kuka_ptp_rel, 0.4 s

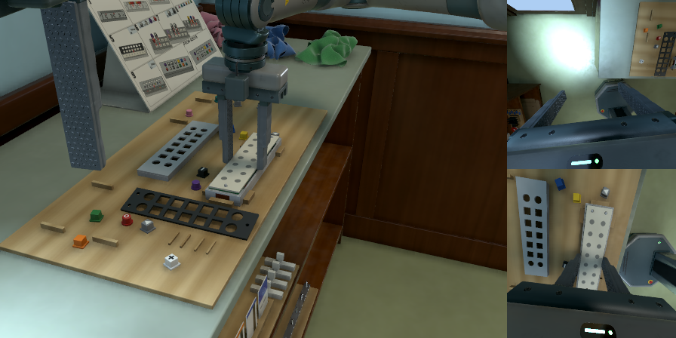R joints 80 52 -83 120 -96 92 -13, 516 -260 41, 0 0 -100, -99 15 0, 51. L joints 112 48 -88 108 -70 103 -117, 540 260 283, 0 0 -100, 0 -100 0, 128. Torso joints 605. Base. Camera 358 489 459, 16 -85 -50, -98 -19 1

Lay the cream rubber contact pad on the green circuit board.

R: PTP_REL {A1 -0.03, A2 -0.04, A3 0.00, A4 -0.18, A5 -0.03, A6 -0.09, A7 -0.65}
R: GRIP(66.1)
L: PTP_REL {A1 -0.01, A2 -0.03, A3 -0.01, A4 -0.05, A5 -0.01, A6 0.01, A7 -0.02}
